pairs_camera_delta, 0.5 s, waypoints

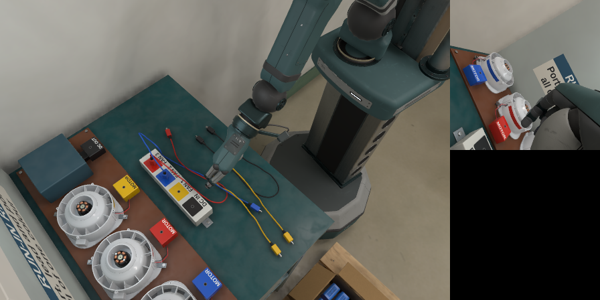R -24 65 848, -38 54 75, -49 58 -66, 28, tips 15 17 124, 15 77 125, 6 44 74. Camera 914, -1 -53 -85

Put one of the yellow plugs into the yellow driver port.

position x=+81 y=+81 z=+20 rotation rx=-13.5 ry=+27.9 rz=-1.2 grip=-1 thumb thumb_x=+0 thumb_y=+0 thumb_z=+0 index index_x=+0 index_y=+0 index_z=+0 middle middle_x=+0 middle_y=+0 middle_z=+0
